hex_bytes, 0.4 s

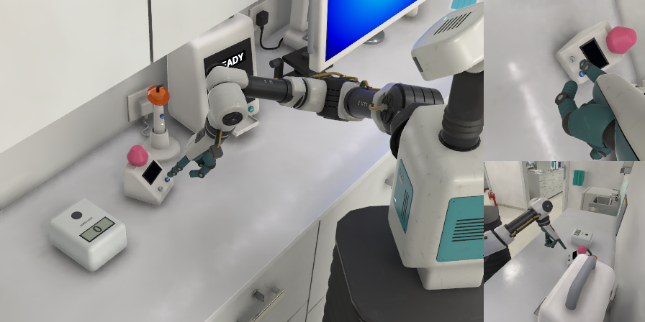R -16 1216 1378, 37 92 13, -92 34 21, 0, tips 38 83 86, 27 145 95, 6 36 68, -8 29 68, -16 28 85. Camera 2140, 2 65 76, 100 -4 0

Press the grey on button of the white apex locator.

80180480D800800800FFF8008008008008008008008217DC7FB82B7CD7FB7F57C1
